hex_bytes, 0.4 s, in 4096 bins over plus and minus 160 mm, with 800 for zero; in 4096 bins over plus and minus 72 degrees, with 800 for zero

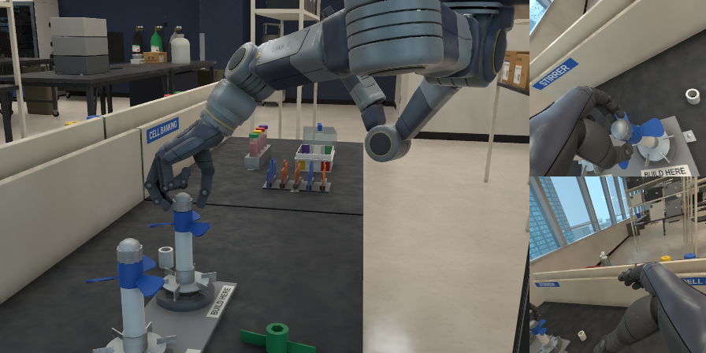R 6 73 1247, -34 52 -78, -94 -27 22, 96, tips 15 -12 123, 21 106 124, 4 106 125, -13 107 122, -28 104 102. L -129 256 801, 0 100 1, 100 0 6, 39, tips 15 -20 124, 24 -73 125, 6 -74 125, -10 -40 66, -21 -39 60. Base. Camera 438, 0 26 97, 100 -1 0

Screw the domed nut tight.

7FC8027FD80080080000080080080080080080080080080080080080080080080080F7F37FD8047FB32B97F800800800800800800800800800800800800800800800800800800
